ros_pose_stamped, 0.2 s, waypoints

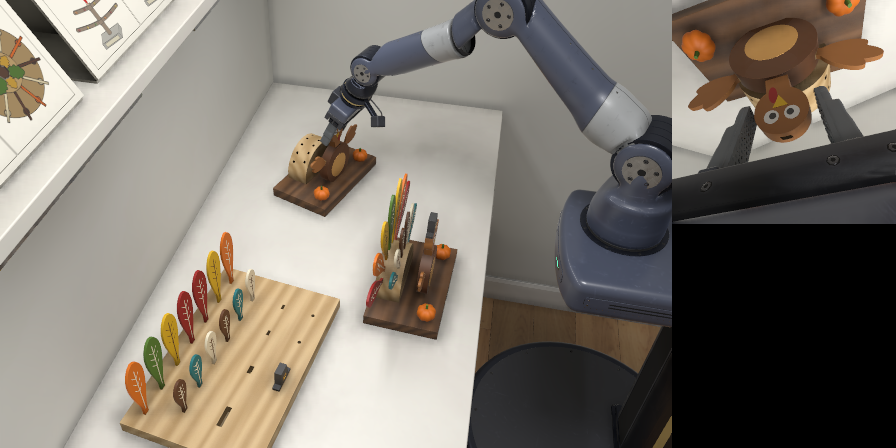R 689 -220 151, 40 -13 -91, 33 94 0, 58. Base. Camera 377 1083 1096, 17 -72 -68, -97 -23 0
pose: {position: {x: 0.6886, y: -0.2204, z: 0.1515}, orientation: {x: 0.163, y: 0.963, z: -0.033, w: 0.212}}
gripper: {position: 0.0582}
base: {forward: 0.0000, left: 0.0000, turn_left: 0.000}

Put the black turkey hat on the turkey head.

pose: {position: {x: 0.6884, y: -0.2198, z: 0.1696}, orientation: {x: 0.163, y: 0.963, z: -0.033, w: 0.212}}
gripper: {position: 0.0362}
base: {forward: 0.0000, left: -0.0002, turn_left: 0.000}
